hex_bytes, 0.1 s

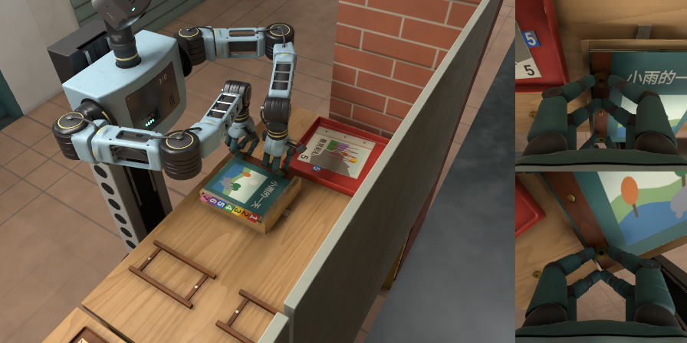R -91 958 1035, 0 100 0, -87 0 -49, 14, tips 18 -15 130, 19 15 131, -19 5 127, -19 -6 127. L 18 957 953, -1 100 0, -56 0 -83, 14, tips 19 16 130, 19 -15 130, -19 -5 127, -19 6 127. Base. Camera 1048, -3 71 70, 100 5 0

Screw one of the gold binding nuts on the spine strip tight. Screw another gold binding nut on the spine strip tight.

8067CE8017FE802AD5FF78008008008008008008008008008008008008097CD801808808AD9FF3800800800800800800800800800800800800800800800
